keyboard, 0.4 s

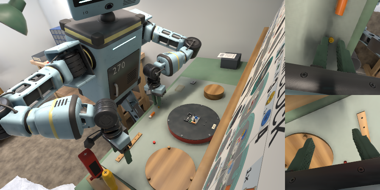R -172 522 387, -1 100 0, -71 -1 70, 70. L -22 604 765, 1 100 -1, -83 1 56, 17. Base. Camera 651, -10 57 82, 98 18 0

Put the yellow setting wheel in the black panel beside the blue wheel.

L> f4 s2
